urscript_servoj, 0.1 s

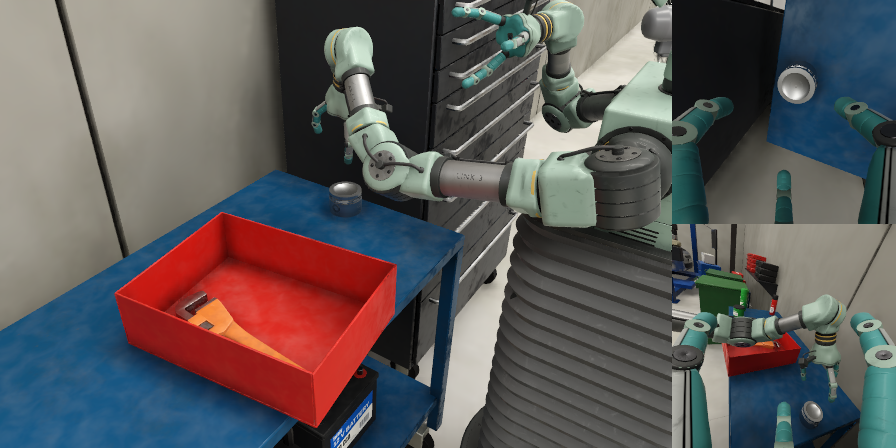R joints 53 36 -9 139 -116 78 -80, 404 -74 420, 38 92 -7, 88 -38 -27, 142, tips 0 -82 147, 71 41 147, -71 41 147. L joints 75 5 -36 68 102 -137 45, 651 34 204, 23 -25 -94, -63 70 -34, 115, tips 0 65 147, 57 -33 146, -56 -33 146. Torso joints 306. Camera -64 1029 767, 50 -67 -54, -81 -59 -2
servoj([0.9267, 0.6309, -0.1550, 2.4301, -2.0272, 1.3577, -1.4049]) # right
rq_move(0) # right
set_thumb([0.000, -0.082, 0.147]) # right
set_index([0.071, 0.041, 0.147]) # right
set_middle([-0.071, 0.041, 0.147]) # right
servoj([1.3029, 0.0814, -0.6349, 1.1804, 1.7791, -2.3896, 0.7936]) # left
rq_move(49) # left
set_thumb([0.000, 0.065, 0.147]) # left
set_index([0.057, -0.033, 0.146]) # left
set_middle([-0.056, -0.033, 0.146]) # left
set_torso([0.306])

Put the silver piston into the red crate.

servoj([1.2177, 0.0687, -0.6225, 1.1833, 1.6486, -2.2971, 0.6965]) # left
set_middle([-0.057, -0.032, 0.146]) # left
